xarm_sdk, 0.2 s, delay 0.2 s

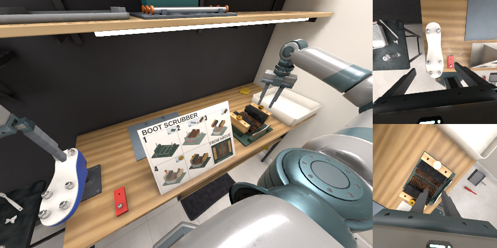R 345 -723 201, 0 0 -100, -92 -39 0, 44. L 469 200 289, 0 0 -100, 0 -100 0, 128. Base. Camera 122 -48 591, 60 -41 -69, -57 -83 0
right.set_servo_cartesian([345.4, -722.7, 200.9, 180.0, -0.1, -67.2])
right.set_gripper_position(291)
left.set_servo_cartesian([469.1, 200.3, 289.5, -179.9, 0.1, 0.0])
left.set_gripper_position(850)
base.move(0.0, 0.0, 0.0)

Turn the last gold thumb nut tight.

finish()
